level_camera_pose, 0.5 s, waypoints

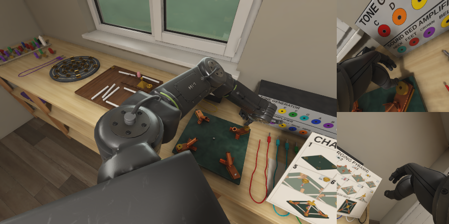R 533 264 -175, 44 77 47, 53 -64 56, 28, tips 13 19 105, 20 59 105, 5 60 105, -8 34 55, -18 33 50. L 396 589 463, 0 100 0, -24 0 -97, 27, tips 9 -23 103, 20 -62 106, 6 -63 105, -8 -34 55, -18 -33 50. Base. Head 68 48. Camera 636, 0 74 67, 100 0 0
R633566206544577547553436556028t500500500i500500500m500500500r500500500l500500500 L599647366500600500476500403027t500500500i500500500m500500500r500500500l500500500 B500500500 E500500

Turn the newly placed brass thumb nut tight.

R634566206544577547553436556028i500499500m500499500r500500499 L599648360500600500477500403034t510507502r500500499 E499500
